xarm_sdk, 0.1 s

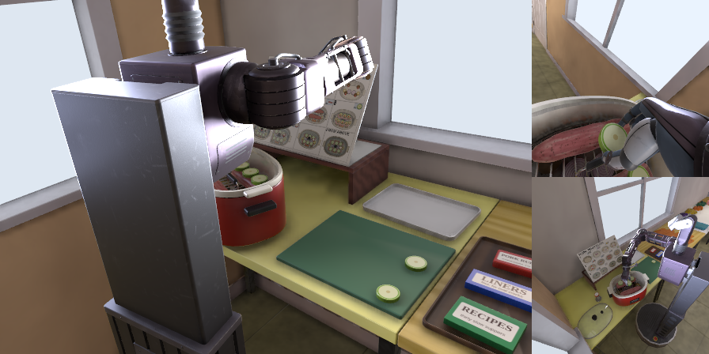R 306 161 198, -21 -5 -98, -20 98 -1, 27, tips 13 12 105, 13 64 105, 5 38 53, -8 36 48, -18 35 43. Base. Camera -515 -519 628, 75 50 -43, 52 -85 -8
arm.set_servo_cartesian([306.3, 160.7, 198.1, -179.4, -12.5, -168.5])
arm.set_gripper_position(284)
arm.move_thumb(13.1, 11.6, 104.5)
arm.move_index(12.9, 64.3, 105.3)
arm.move_middle(5.2, 38.1, 53.1)
arm.move_ring(-8.2, 35.9, 47.6)
arm.move_little(-18.2, 34.6, 43.4)
base.move(0.0, 0.0, 0.0)

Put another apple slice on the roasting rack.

arm.set_servo_cartesian([301.7, 210.0, 178.9, -180.1, -12.1, -168.0])
arm.set_gripper_position(129)
arm.move_thumb(14.0, 24.5, 102.7)
arm.move_index(14.0, 52.0, 103.3)
arm.move_middle(5.2, 37.7, 53.4)
arm.move_ring(-8.3, 36.2, 47.8)
arm.move_little(-17.9, 34.7, 43.4)
base.move(0.0, 0.2, 0.0)
